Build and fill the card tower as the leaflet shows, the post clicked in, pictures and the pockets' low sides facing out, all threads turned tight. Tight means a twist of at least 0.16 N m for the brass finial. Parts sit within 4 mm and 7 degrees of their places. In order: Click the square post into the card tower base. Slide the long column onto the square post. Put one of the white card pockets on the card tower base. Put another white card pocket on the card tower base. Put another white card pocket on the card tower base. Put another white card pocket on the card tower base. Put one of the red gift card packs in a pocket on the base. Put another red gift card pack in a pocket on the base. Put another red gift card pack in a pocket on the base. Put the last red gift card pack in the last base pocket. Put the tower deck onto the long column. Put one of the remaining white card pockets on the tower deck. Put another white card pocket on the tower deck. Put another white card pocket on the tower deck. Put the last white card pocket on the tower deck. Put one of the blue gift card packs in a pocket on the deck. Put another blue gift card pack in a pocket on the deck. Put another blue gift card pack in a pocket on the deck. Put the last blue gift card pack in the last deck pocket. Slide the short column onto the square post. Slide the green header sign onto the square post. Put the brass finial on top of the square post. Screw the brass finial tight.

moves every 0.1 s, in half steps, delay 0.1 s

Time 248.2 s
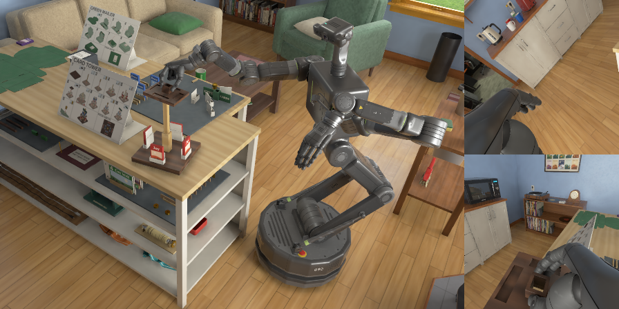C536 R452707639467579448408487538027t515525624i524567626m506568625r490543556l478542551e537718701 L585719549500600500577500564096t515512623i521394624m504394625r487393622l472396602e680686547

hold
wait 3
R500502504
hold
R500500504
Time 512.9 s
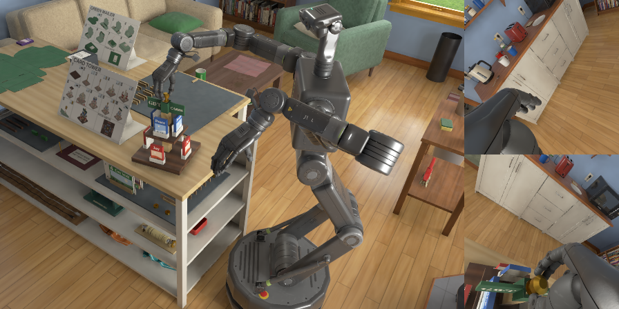C536 R450715638501600500432501427027t515527625i524568626m507569626r490541566l479539560e527675702 L515688497500600500590500544096t515512623i521394624m504394625r487393622l472396602e606653469

R500502500499430502500t500509497i499493498m500493498r500500497l500500497
R502502501499472502500t500511497l501500497
R501502503500528500500t500507498i500497499m500497499r500500497
R501502503500570500500r500500497l501501498
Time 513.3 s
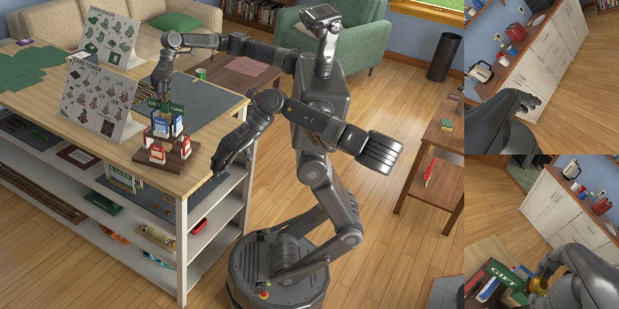C536 R450715637500600500471500404024t516527624i524566625m506566625r490540563l479539557e522680694 L515688496500600500590500544096t515512623i521394624m504394625r487393622l472396602e606653469

R501500503500594500500l500500498
R502500501500596500500r500500497l500500498e530458536
R500502500500596500500t501508498m500495498l500500498
R500502500500596500500t501509498i499496499r500501497l500501498
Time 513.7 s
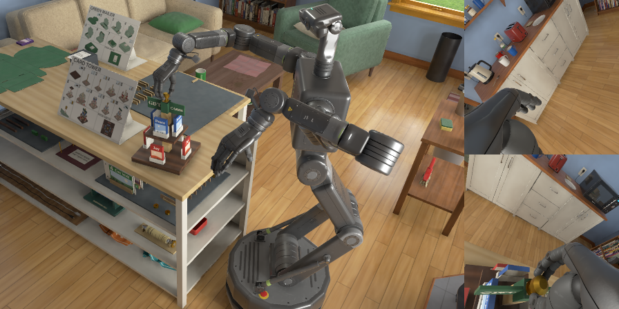C536 R450715637500600500422500438024t515527624i524566625m507567625r490540560l479540554e527676702 L515688497500600500590500544096t515512623i521394624m504394625r487393622l472396602e606653469

R502502501500598500500t501508498l500501498
R501502503500602500500t501509498r500501498l500501498
R499502502500610500500t501509498i499495499m499494498e471462443
R499500502500618500500r499501499l500501499
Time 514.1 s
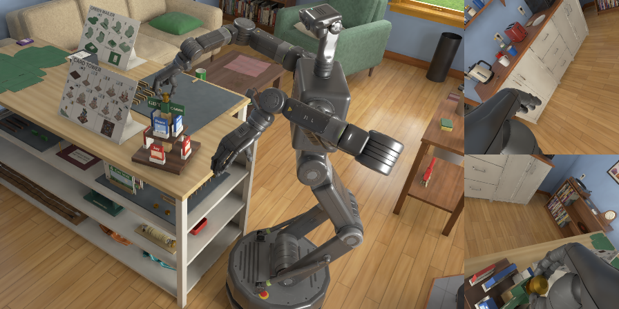C536 R450715637500600500400500500024t515528624i524566625m507567625r490541557l479541552e527668700 L515688496500600500590500544096t515512623i521394624m504394625r487393622l472396602e606653469

R499500502500620500500t500506499i499496500m499495499r499501499l500501499
R501502503500618500500m500496499e456490399
R501502503500618500500t500506499i500497499m500497499
R501500503502616501500t500503499i500499499m500499499
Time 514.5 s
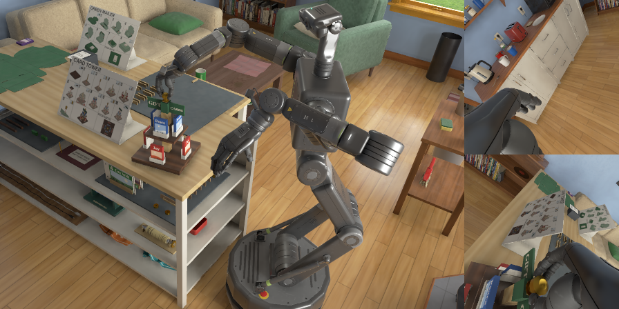C536 R450715637500600499424501565024t515527624i524566626m506566625r490542556l478542551e519664683 L515688496500600500590500544096t515512623i521394624m504394625r487393622l472396602e606653469

R503502503500616500500t500501500i500501500m500501500e470514387
R504502502500584500500t501500500i500502500m500501500
R502502501500542500500t501499500i500502500m500502500
R501502503t501498500i500502500m500503500
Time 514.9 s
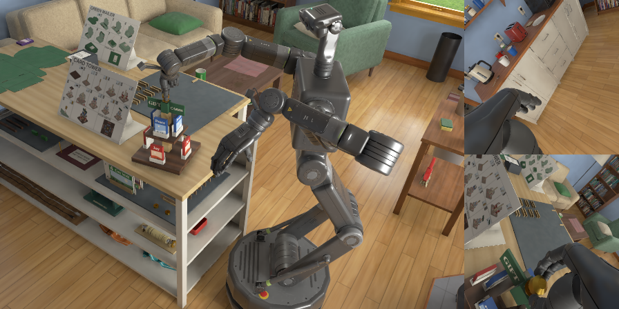C536 R450715637500600500487500599026t514526624i524567625m506567625r490542556l478542551e514666663 L515688496500600500590500544096t515512623i521394624m504394625r487393622l472396602e606653469

Rt500496500i500504500m500504500
R501502503500500500500t500496500i500505500m500504500r500499504l500500503
Rt500497500m500503500l501498505
Rt500498500r500499507l501497504
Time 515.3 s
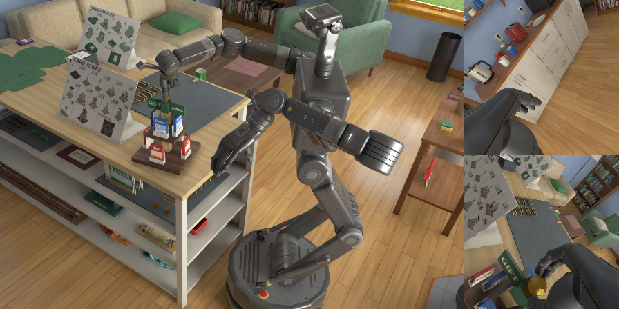C536 R450715637500600500492500600035t515522624i524572625m506572625r490541558l478542553e513666662 L515688496500600500590500544096t515512623i521394624m504394625r487393622l472396602e606653469

R501502503500486500500r500499505l501498504
R500502504500446500500r500499505l500500503e510480551
R500502504500408500500r500500502l500500503
R501502503500388500500r500500502e531474605
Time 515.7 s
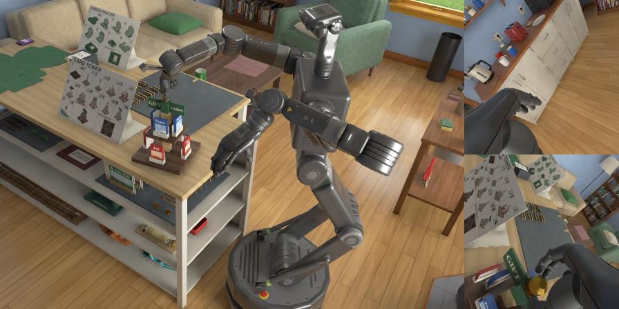C536 R450715637500600500470500596037t515521624i524573625m506573625r490540565l478540558e514665665 L515688496500600500590500544096t515512623i521394624m504394625r487393622l472396602e606653469

R501502503500384500500
R501500503500384500500
R502502501498382499500e543510599
R502502501498382499500
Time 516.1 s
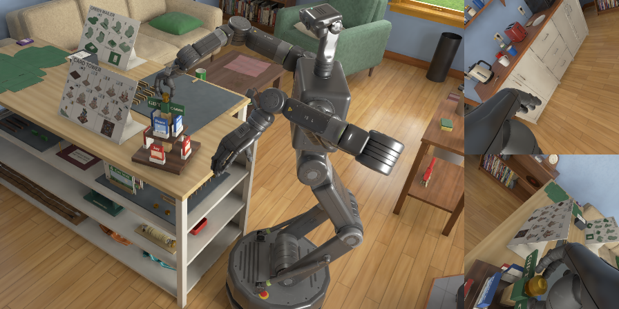C536 R450715637500600501417500555037t515521624i524573625m506573625r490540566l478539559e520662686 L515688496500600500590500544096t515512623i521394624m504394625r487393622l472396602e606653469

R499502502498386499500t500504500i500496500m500496500
R499502502497396501500t500505500i500495500m500495500
R497502503497402501500i500495500m500495500e518534537
R499502502497406501500t500504500i500495500m500495500
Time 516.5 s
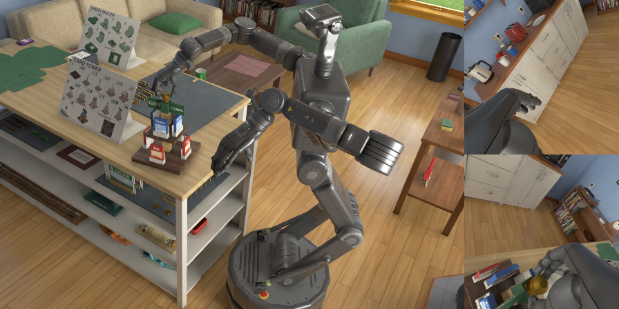C536 R450715637500600501402501480031t515524624i524570625m506570625r490540566l478539559e527668700 L515688497500600500590500544096t515512623i521394624m504394625r487393622l472396602e606653469

R499502502498406499500t500504500i500495500m501500500
R499502502500406500500t500504500i500495500m500501500
R500502500500402500500t500502499i499498499m500498499
R499502502499404502500t500505499i499497499m500494499r500500498l501500499
